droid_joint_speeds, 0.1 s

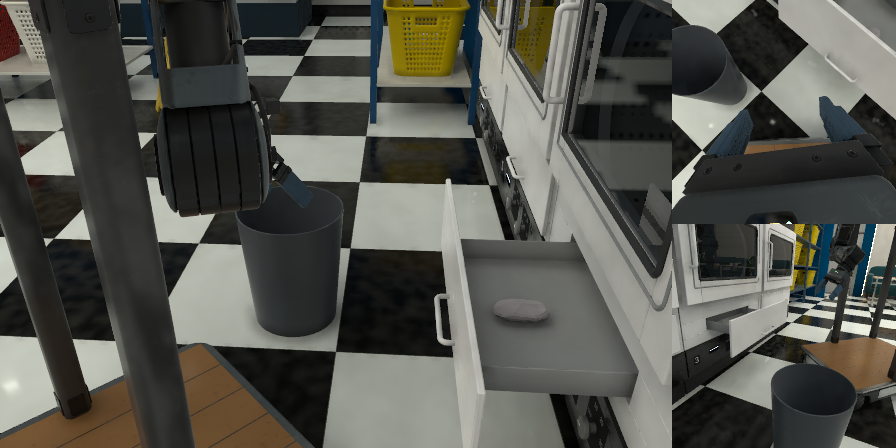R joints -64 -51 -1 137 -37 -74 -118, 463 52 559, 60 -4 -80, 12 -98 14, 94. Torso joints 205. Camera -76 -755 1030, 55 68 -49, 77 -64 -2

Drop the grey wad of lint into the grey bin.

[0.01, -0.03, 0.65, -0.15, 0.54, 0.14, 0.26, 0.00, 0.007]
